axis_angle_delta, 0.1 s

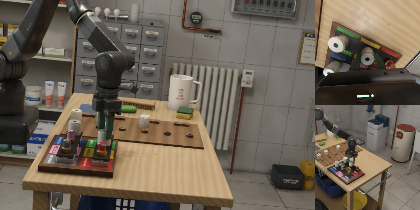R 456 -362 939, 0 0 -100, 49 -87 0, 40. Base. Camera 502 -1957 1447, 7 97 -24, 99 -4 10

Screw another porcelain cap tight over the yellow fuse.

position: 0.0 0.0 0.0; rotation: 0.00 0.00 -1.00 26.0; gripper: 3.0
